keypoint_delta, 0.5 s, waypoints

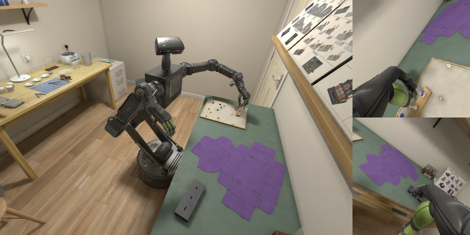R -31 584 681, 0 100 0, 89 0 -45, 96, tips 15 -12 123, 21 106 124, 4 106 125, -13 107 122, -28 104 102. L 573 720 1176, 0 100 0, -68 0 73, 7, tips 15 -35 124, 24 -56 125, 7 -58 125, -10 -42 57, -22 -42 52. Base. Camera 835, 4 60 80, 100 -6 0

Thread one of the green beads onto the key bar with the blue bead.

R500500500 L500515499504501496494501506t501492498i499504499m500505498r500500500l500500500 B500500500
